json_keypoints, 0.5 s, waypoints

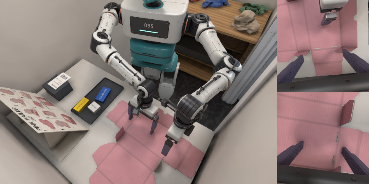R 528 71 16, 17 -6 -98, -32 -95 0, 127. L 600 238 111, 5 -6 -100, -95 31 -7, 128. Base. Camera 881 198 800, -56 -21 -80, -31 95 -3
{"right": {"points": [508.0, 78.4, 134.4, 552.2, 140.8, 16.4, 504.8, 1.8, 16.5]}, "left": {"points": [594.2, 244.9, 230.4, 530.1, 261.4, 105.9, 670.2, 214.8, 115.6]}, "base": [0.0, 0.0, 0.000]}

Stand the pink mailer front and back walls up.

{"right": {"points": [507.7, 80.7, 109.4, 549.4, 140.3, -11.4, 503.3, -0.3, -5.9]}, "left": {"points": [656.9, 225.4, 177.4, 600.1, 239.2, 49.1, 739.8, 194.0, 67.8]}, "base": [-0.1, 0.1, 0.000]}
